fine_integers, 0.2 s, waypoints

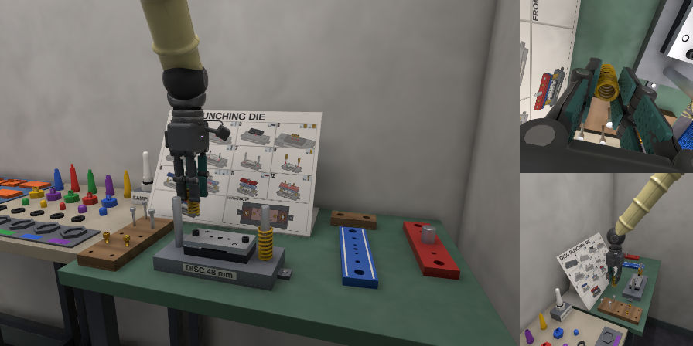R 670 -227 908, 0 0 -100, -98 21 0, 23. Base. Camera 21 -428 1114, 97 8 -24, 8 -100 0
67049,-22697,90760,-19727,24426,-70,2337,0,0,0

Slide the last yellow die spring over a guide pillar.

58537,-22916,99760,-19635,24325,-7,39,0,11,7
